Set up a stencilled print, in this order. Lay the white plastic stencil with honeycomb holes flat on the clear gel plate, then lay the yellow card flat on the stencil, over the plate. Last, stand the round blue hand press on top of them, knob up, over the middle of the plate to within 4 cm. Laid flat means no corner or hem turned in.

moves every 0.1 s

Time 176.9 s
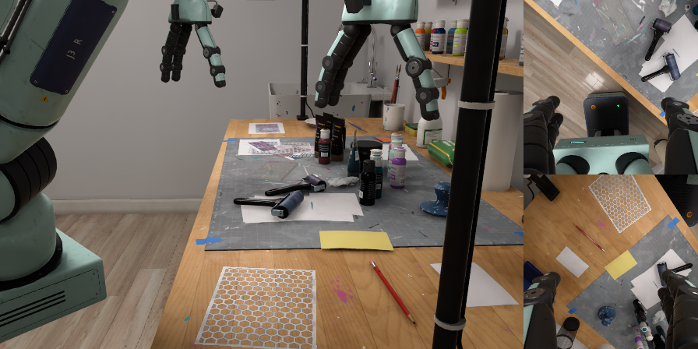C517 R544524433500600500429500570152t500408677i515590678m485590678e465467394 L460522522500600500571500430152t500592677i515409678m485409678e372459514

hold
R500502500 L500502500
R500507500e500508500 L500507500e500508500
R500515500e500516500 L500515500e500516500
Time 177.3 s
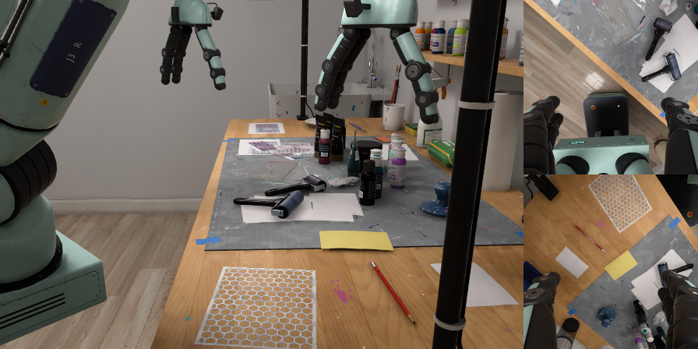C517 R544527433500600500429500570152t500408677i515590678m485590678e465468393 L460525522500600500572500430152t500592677i515409678m485409678e372460514

R500522500e500521500 L500522500e500521500
R500526500e500521499 L500526500e499521501
R500525500e500521499 L499526500e499521501
R500522500e500521500 L500522500e499521500
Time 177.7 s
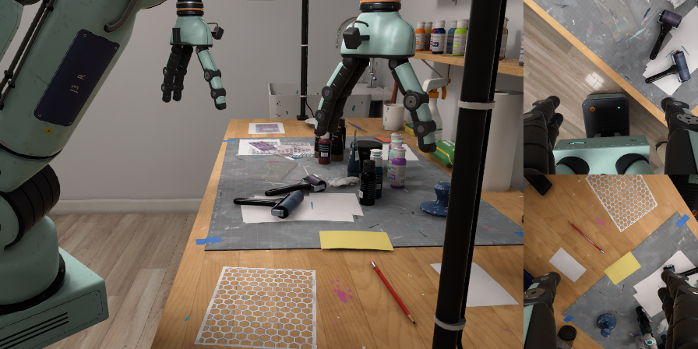C517 R544537433500600500429500570152t500408677i515590678m485590678e465477393 L460536522500600500571500430152t500592677i515409678m485409678e372469514

R499520500e500521500 L500519500e500521499
R499521500e500521500 L500520500e500521500
R500520500e500521500 L500520500e500521500
R500520500e500521500 L500520501e500521500
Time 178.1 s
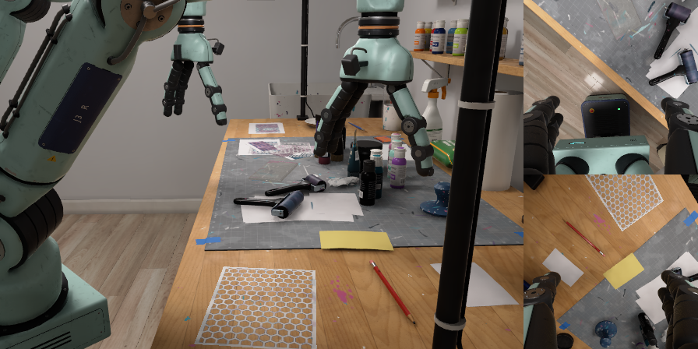C517 R544546433500600500429500570152t500408677i515590678m485590678e465486393 L460544522500600500571500430152t500592677i515409678m485409678e372478514

R500520501e500521500 L500520500e500521500
R500520500e500521500 L500520500e500521500
R500517500e500521501 L500517500e500521499
R499511500e500517501 L499511500e500517499
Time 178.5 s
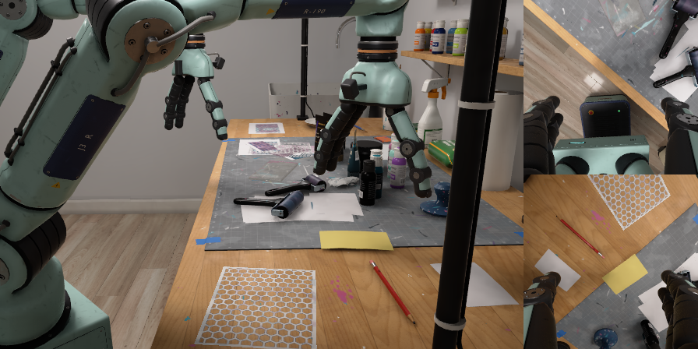C517 R544554433500600500429500570152t500408677i515590678m485590678e465495393 L460551522500600500572500430152t500592677i515409678m485409678e372487514

L499504500
hold
hold
hold
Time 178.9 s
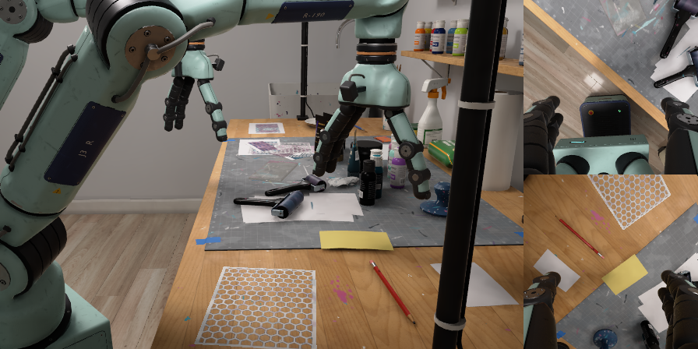C517 R544554433500600500429500570152t500408677i515590678m485590678e465497393 L460552522500600500572500430152t500592677i515409678m485409678e372489514

hold
R497501497500505500500t500503500i500498500m500498500 L489498504
R494502495500510500500t500505500i500495500m500495500 L478495508
R491503493500514500500 L469491512
